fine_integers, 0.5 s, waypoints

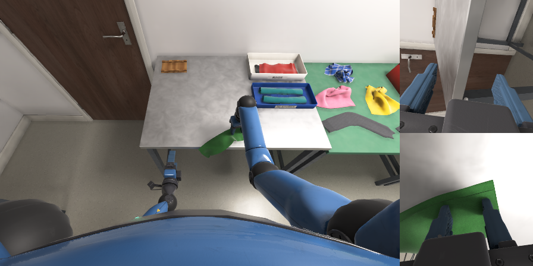R 576 -197 16, 1 0 -100, 25 -97 0, 44. L 419 130 9, 95 1 -31, -31 0 -95, 80. Base. Head 0 60. Camera 96 1 830, 50 0 -87, 0 -100 0
57632,-19736,1571,31118,4004,97,4400,41861,13028,908,-14471,14293,-10355,7953,0,0,0,-9,10503

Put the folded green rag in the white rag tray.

57609,-15941,1344,31167,4008,54,4406,41874,12975,892,-14469,14298,-10347,7953,2,-3557,2,-13,10502
